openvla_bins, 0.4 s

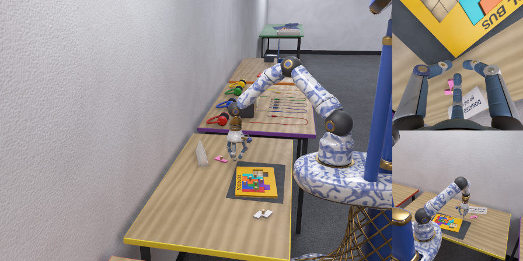R 201 134 1935, 4 94 34, -98 11 -18, 25, tips 0 -21 147, 18 10 146, -18 10 147. Base. Camera 899, -3 -93 -36

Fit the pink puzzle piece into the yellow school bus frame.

91 109 180 130 126 129 44 128 128 128 128 128 128 128 128 128 128 128 128
